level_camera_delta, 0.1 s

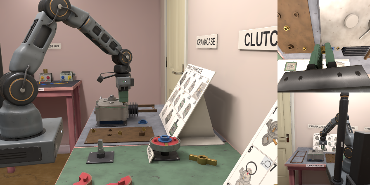R -73 236 1167, 1 100 0, -20 0 98, 12. Base. Camera 354, 0 17 98, 100 2 0

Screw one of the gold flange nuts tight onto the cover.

R500507500500500500494 B500500500
